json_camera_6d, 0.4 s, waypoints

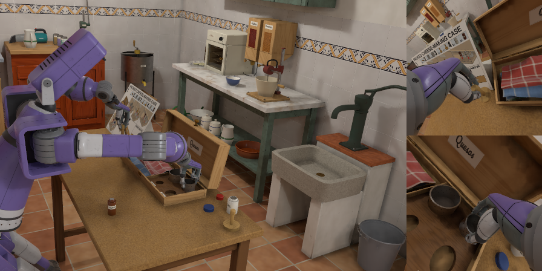R -61 204 1782, -8 93 35, 67 -21 71, 48, tips 14 13 124, 24 76 125, 6 76 125, -10 43 56. L -397 -48 2047, -8 93 36, -58 25 -77, 13, tips 16 -32 124, 22 -60 125, 4 -58 125, -13 -54 122. Base. Camera 877, 8 -93 -35
{"right": {"position": [-0.061, 0.204, 1.782], "rotation": [-0.736, -0.293, 0.611, 0.673, -0.213, 0.709], "gripper": 0.048, "thumb": [0.014, 0.013, 0.124], "index": [0.024, 0.076, 0.125], "middle": [0.006, 0.076, 0.125], "ring": [-0.010, 0.043, 0.056]}, "left": {"position": [-0.397, -0.048, 2.047], "rotation": [0.808, 0.270, -0.523, -0.584, 0.247, -0.773], "gripper": 0.013, "thumb": [0.016, -0.032, 0.124], "index": [0.022, -0.060, 0.125], "middle": [0.004, -0.058, 0.125], "ring": [-0.013, -0.054, 0.122]}, "base": [0.000, 0.000, 0.000]}

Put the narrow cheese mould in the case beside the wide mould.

{"right": {"position": [-0.061, 0.204, 1.782], "rotation": [-0.735, -0.290, 0.614, 0.674, -0.211, 0.708], "gripper": 0.051, "thumb": [0.015, 0.011, 0.124], "index": [0.024, 0.078, 0.125], "middle": [0.006, 0.078, 0.125], "ring": [-0.010, 0.043, 0.056]}, "left": {"position": [-0.397, -0.048, 2.046], "rotation": [0.808, 0.270, -0.524, -0.584, 0.247, -0.773], "gripper": 0.000, "thumb": [0.017, -0.050, 0.118], "index": [0.020, -0.048, 0.120], "middle": [0.004, -0.051, 0.122], "ring": [-0.013, -0.054, 0.122]}, "base": [-0.001, 0.001, 0.000]}
